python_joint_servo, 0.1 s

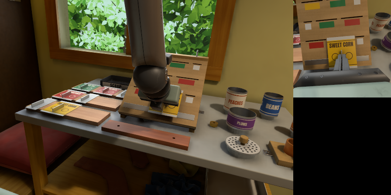R joints 22 36 2 128 -26 -40 7, 588 -141 90, 82 -1 -57, -1 -100 0, 2. Torso joints 521. Base. Camera -10 -257 326, 90 27 -34, 31 -95 6
arm.servo_j([0.390, 0.635, 0.029, 2.229, -0.447, -0.696, 0.126])
arm.gripper.move(0.002)
torso.move(0.521)
base.move(0.000, 0.000, 0.000)

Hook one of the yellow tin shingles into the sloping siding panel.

arm.servo_j([0.392, 0.650, 0.032, 2.215, -0.456, -0.697, 0.126])
arm.gripper.move(0.000)
